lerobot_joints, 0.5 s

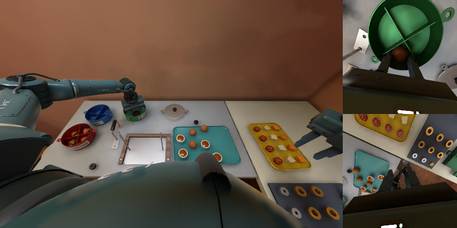R joints 72 79 -64 123 -88 99 80, 356 -337 237, 1 0 -100, -59 -80 -1, 37. L joints 76 54 -100 84 -97 68 -106, 487 343 38, 0 1 -100, 67 -74 0, 43. Torso joints 488. Base. Head 16 49. Camera 105 21 563, 63 18 -75, 27 -96 0
{"right_j1.pos": 72.2, "right_j2.pos": 78.7, "right_j3.pos": -64.1, "right_j4.pos": 123.4, "right_j5.pos": -88.3, "right_j6.pos": 98.6, "right_j7.pos": 80.5, "right_grip.pos": 34, "left_j1.pos": 76.1, "left_j2.pos": 54.4, "left_j3.pos": -100.5, "left_j4.pos": 84.1, "left_j5.pos": -96.7, "left_j6.pos": 67.6, "left_j7.pos": -106.1, "left_grip.pos": 39, "t1.pos": 488.0, "forward.pos": 0.0, "left.pos": 0.0, "turn_left.pos": 0.0, "pan.pos": 15.5, "tilt.pos": 48.8}

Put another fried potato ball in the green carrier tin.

{"right_j1.pos": 72.2, "right_j2.pos": 78.7, "right_j3.pos": -64.1, "right_j4.pos": 123.4, "right_j5.pos": -88.4, "right_j6.pos": 98.5, "right_j7.pos": 80.4, "right_grip.pos": 34, "left_j1.pos": 78.6, "left_j2.pos": 55.9, "left_j3.pos": -99.4, "left_j4.pos": 86.4, "left_j5.pos": -95.9, "left_j6.pos": 70.9, "left_j7.pos": -105.8, "left_grip.pos": 39, "t1.pos": 488.1, "forward.pos": 0.0, "left.pos": 0.1, "turn_left.pos": 0.0, "pan.pos": 15.5, "tilt.pos": 48.8}
